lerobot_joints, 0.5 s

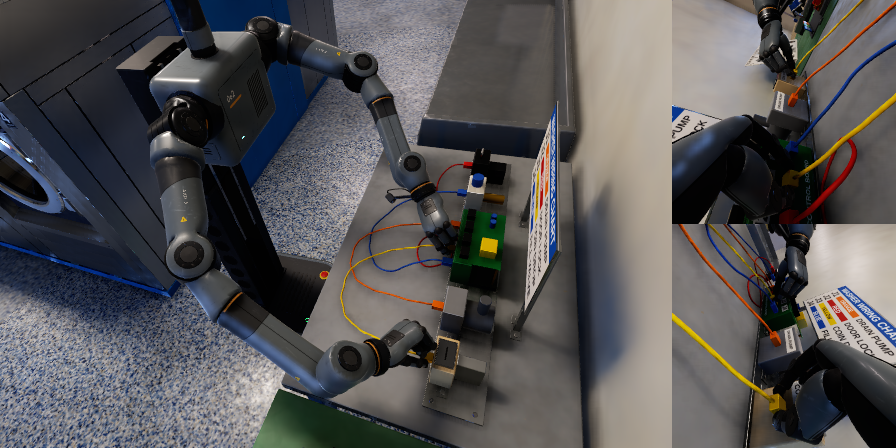R joints 30 62 -44 48 -27 51 45, 661 -434 60, 58 7 -81, 30 91 29, 6, tips 11 30 123, 25 59 125, 6 45 64, -14 43 57. L joints 69 22 -95 64 -10 -9 62, 676 -142 60, 57 -11 -81, -22 93 -28, 5, tips 10 -30 123, 25 -59 124, 6 -45 63, -14 -43 57. Torso joints 739. Camera 672 -765 844, -29 61 -74, 95 29 -13
{"right_j1.pos": 30.0, "right_j2.pos": 61.7, "right_j3.pos": -44.4, "right_j4.pos": 48.3, "right_j5.pos": -26.5, "right_j6.pos": 51.0, "right_j7.pos": 45.2, "right_grip.pos": 6, "right_thumb_x.pos": 11.0, "right_thumb_y.pos": 29.6, "right_thumb_z.pos": 122.8, "right_index_x.pos": 24.6, "right_index_y.pos": 58.8, "right_index_z.pos": 124.8, "right_middle_x.pos": 5.6, "right_middle_y.pos": 45.1, "right_middle_z.pos": 63.6, "right_ring_x.pos": -13.6, "right_ring_y.pos": 42.8, "right_ring_z.pos": 56.6, "left_j1.pos": 69.3, "left_j2.pos": 22.2, "left_j3.pos": -94.6, "left_j4.pos": 63.9, "left_j5.pos": -9.7, "left_j6.pos": -9.3, "left_j7.pos": 62.5, "left_grip.pos": 6, "left_thumb_x.pos": 10.3, "left_thumb_y.pos": -30.4, "left_thumb_z.pos": 122.6, "left_index_x.pos": 24.6, "left_index_y.pos": -59.2, "left_index_z.pos": 124.3, "left_middle_x.pos": 5.6, "left_middle_y.pos": -45.4, "left_middle_z.pos": 63.1, "left_ring_x.pos": -13.6, "left_ring_y.pos": -43.1, "left_ring_z.pos": 56.7, "t1.pos": 739.4}

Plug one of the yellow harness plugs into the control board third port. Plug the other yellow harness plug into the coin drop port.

{"right_j1.pos": 29.9, "right_j2.pos": 61.9, "right_j3.pos": -44.4, "right_j4.pos": 48.5, "right_j5.pos": -26.6, "right_j6.pos": 50.9, "right_j7.pos": 45.3, "right_grip.pos": 18, "right_thumb_x.pos": 14.9, "right_thumb_y.pos": 22.1, "right_thumb_z.pos": 123.1, "right_index_x.pos": 25.7, "right_index_y.pos": 68.4, "right_index_z.pos": 124.5, "right_middle_x.pos": 5.6, "right_middle_y.pos": 43.3, "right_middle_z.pos": 71.7, "right_ring_x.pos": -13.5, "right_ring_y.pos": 40.5, "right_ring_z.pos": 63.6, "left_j1.pos": 69.5, "left_j2.pos": 22.3, "left_j3.pos": -94.7, "left_j4.pos": 64.1, "left_j5.pos": -9.7, "left_j6.pos": -9.4, "left_j7.pos": 62.5, "left_grip.pos": 14, "left_thumb_x.pos": 15.6, "left_thumb_y.pos": -25.8, "left_thumb_z.pos": 123.2, "left_index_x.pos": 25.7, "left_index_y.pos": -65.9, "left_index_z.pos": 124.3, "left_middle_x.pos": 5.6, "left_middle_y.pos": -43.2, "left_middle_z.pos": 70.6, "left_ring_x.pos": -13.5, "left_ring_y.pos": -41.8, "left_ring_z.pos": 62.1, "t1.pos": 739.4}
